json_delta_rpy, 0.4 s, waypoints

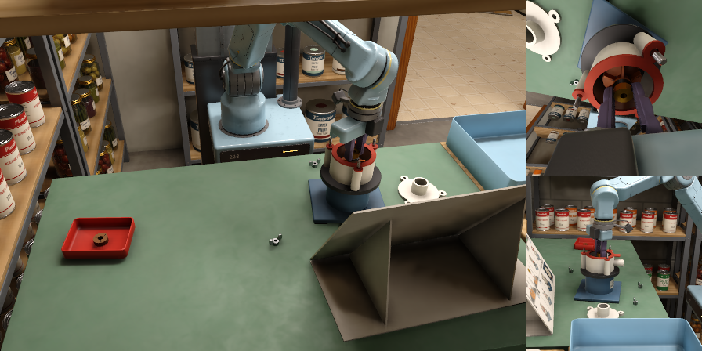R 593 182 146, 0 0 -100, 49 -87 0, 23. Base. Camera 1390 -173 721, -78 14 -61, 17 98 1

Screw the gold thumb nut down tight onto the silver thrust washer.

{"arm": {"position": {"x": 10.5, "y": -0.2, "z": -0.1}, "rotation": {"roll": 0.1, "pitch": -0.2, "yaw": -50.8}, "grip": 0.00}, "base": {"forward": -0.1, "left": -0.1, "turn_left": 0.0}}
